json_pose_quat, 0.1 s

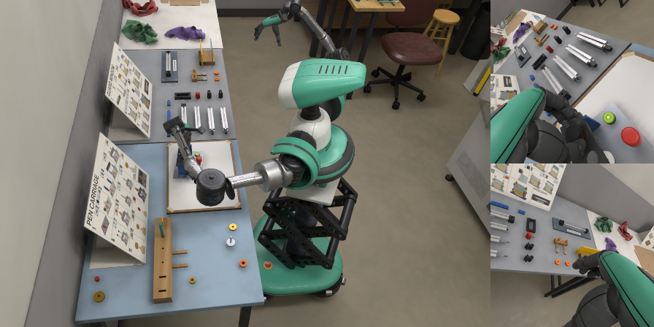R 403 -458 329, 0 1 -100, 100 0 0, 96, tips 15 -12 123, 21 106 124, 4 106 125, -13 107 122, -28 104 102. L 538 120 99, 0 1 -100, -30 96 1, 17, tips 16 -31 124, 24 -61 125, 5 -63 125, -10 -41 57, -21 -41 52. Base. Camera -90 1158 1286, 22 -64 -73, -92 -38 6
{"right": {"position": [0.403, -0.458, 0.329], "rotation": [0.003, -0.707, -0.707, -0.001], "gripper": 0.096, "thumb": [0.015, -0.012, 0.123], "index": [0.021, 0.106, 0.124], "middle": [0.004, 0.106, 0.125], "ring": [-0.013, 0.107, 0.122], "little": [-0.028, 0.104, 0.102]}, "left": {"position": [0.538, 0.120, 0.099], "rotation": [0.002, -0.150, 0.989, 0.004], "gripper": 0.017, "thumb": [0.016, -0.031, 0.124], "index": [0.024, -0.061, 0.125], "middle": [0.005, -0.063, 0.125], "ring": [-0.010, -0.041, 0.057], "little": [-0.021, -0.041, 0.052]}, "base": [0.000, 0.000, 0.000]}

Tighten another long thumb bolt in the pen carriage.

{"right": {"position": [0.404, -0.459, 0.329]}, "left": {"position": [0.539, 0.119, 0.100], "rotation": [0.001, 0.091, 0.996, -0.001], "gripper": 0.002, "thumb": [0.015, -0.045, 0.120], "index": [0.023, -0.056, 0.123], "middle": [0.006, -0.058, 0.123], "ring": [-0.010, -0.042, 0.056]}}
